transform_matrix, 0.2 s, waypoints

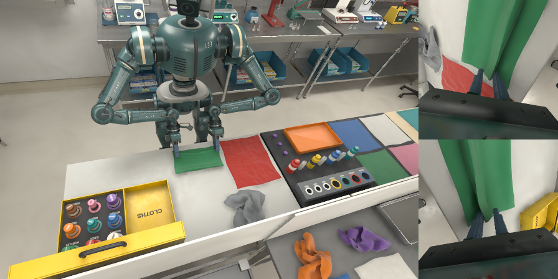R 336 -122 30, 57 0 -82, 82 -1 57, 22. L 346 95 29, 56 1 -83, -83 1 -56, 22. Base. Camera 961 -267 961, -57 28 -77, 30 94 13
right matrix: 0.007 0.824 0.566 0.336 1.000 -0.007 -0.003 -0.122 0.001 0.566 -0.824 0.030; gripper: 0.022
left matrix: -0.004 -0.825 0.565 0.346 -1.000 0.009 0.006 0.095 -0.010 -0.564 -0.825 0.029; gripper: 0.022
base: 0.000 0.000 0.000

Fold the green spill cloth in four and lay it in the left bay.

right matrix: 0.008 0.824 0.567 0.331 1.000 -0.007 -0.004 -0.122 0.001 0.567 -0.824 0.032
left matrix: -0.003 -0.825 0.565 0.341 -1.000 0.008 0.007 0.095 -0.010 -0.565 -0.825 0.031
